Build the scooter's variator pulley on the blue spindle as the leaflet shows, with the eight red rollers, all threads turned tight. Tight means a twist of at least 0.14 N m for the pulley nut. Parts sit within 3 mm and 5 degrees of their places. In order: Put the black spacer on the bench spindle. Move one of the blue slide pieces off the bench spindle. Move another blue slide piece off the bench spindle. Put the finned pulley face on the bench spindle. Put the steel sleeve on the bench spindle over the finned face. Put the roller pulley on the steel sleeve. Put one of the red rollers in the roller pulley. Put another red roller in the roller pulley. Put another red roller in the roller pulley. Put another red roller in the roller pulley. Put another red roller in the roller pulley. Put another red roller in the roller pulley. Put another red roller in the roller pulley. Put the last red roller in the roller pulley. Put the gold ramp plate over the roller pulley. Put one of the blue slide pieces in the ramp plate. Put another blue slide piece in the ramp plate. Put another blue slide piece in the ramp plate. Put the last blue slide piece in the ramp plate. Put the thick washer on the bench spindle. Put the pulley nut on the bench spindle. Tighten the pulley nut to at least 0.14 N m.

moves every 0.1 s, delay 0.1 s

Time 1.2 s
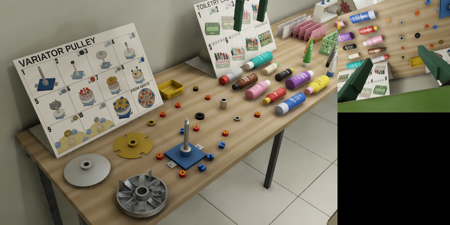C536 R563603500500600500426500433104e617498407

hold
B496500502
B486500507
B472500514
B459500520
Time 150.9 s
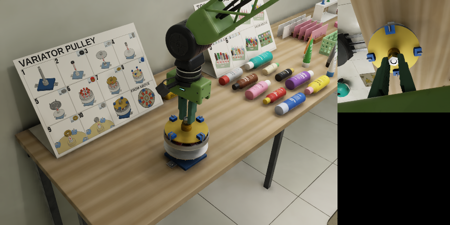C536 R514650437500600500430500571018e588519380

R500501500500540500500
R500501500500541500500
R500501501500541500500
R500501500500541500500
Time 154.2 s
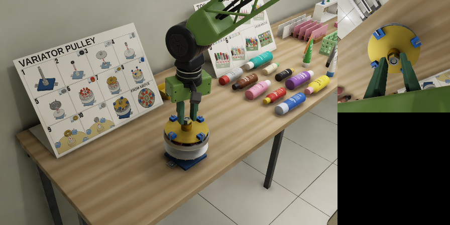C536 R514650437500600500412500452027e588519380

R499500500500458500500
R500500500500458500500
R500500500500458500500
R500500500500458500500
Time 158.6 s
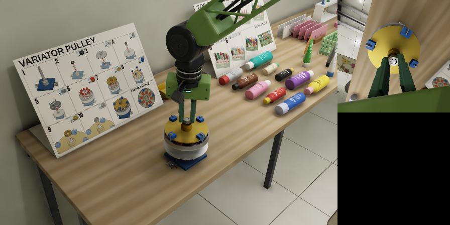C536 R514650437500600500402500520018e588519380

R500500500500542500500
R500500500500542500500
R500500501500542500500
R500500500500542500500
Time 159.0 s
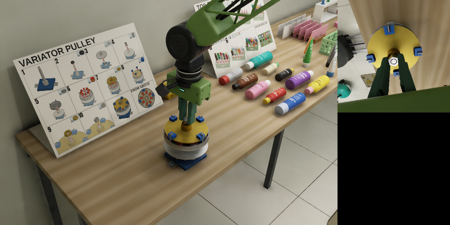C536 R514650437500600500432500573018e588519380

R500500500500542500500
R500500500500542500500
R500500500500542500500
R500500500500542500500
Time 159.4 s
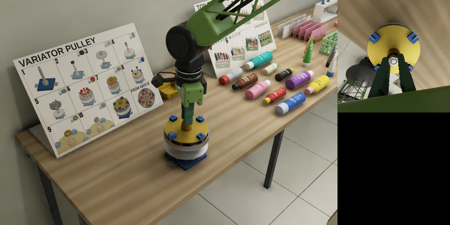C536 R514651437500600500487500599018e588519380

R500500500500540500500
R500500500500526500500
R500500500500510500500
hold
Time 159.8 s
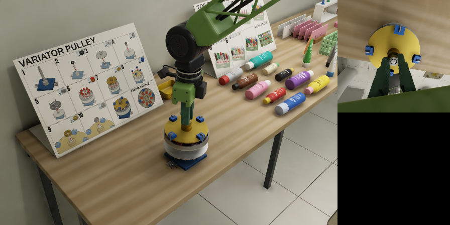C536 R514651437500600500539500592018e588519380

hold
R500500500500500500510
R500500500500500500509
hold
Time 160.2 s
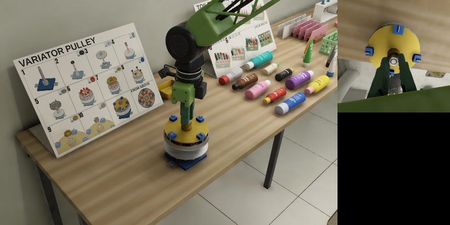C536 R514651437500600500541500591024e588519380

hold
R500500500500492500500
R500500500500476500500
R500500500500463500500
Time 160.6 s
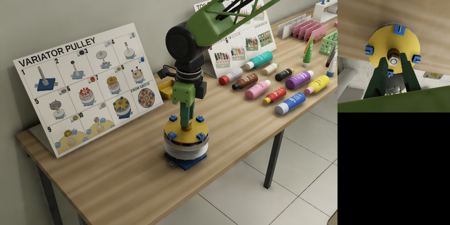C536 R514651437500600500532500595027e588519380

R500500500500459500500
R500500500500458500500
R500500500500458500500
R500500501500458500500
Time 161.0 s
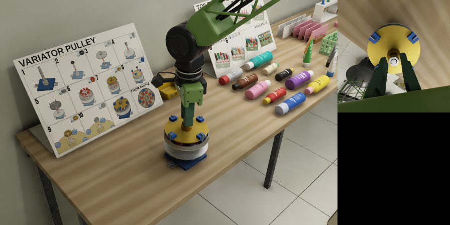C536 R514651437500600500472500596027e588519380

R500500501500458500500
R500500500500459500500
R500500500500459500500
R500500500500458500500
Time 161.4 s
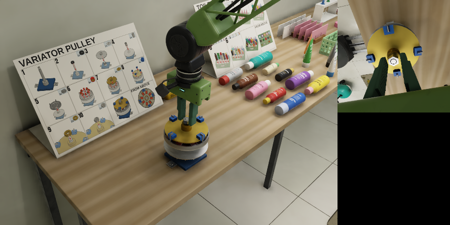C536 R514651437500600500422500563027e588519380

R500500500500458500500
R500500500500458500500
R500500500500458500500
R500500500500458500500
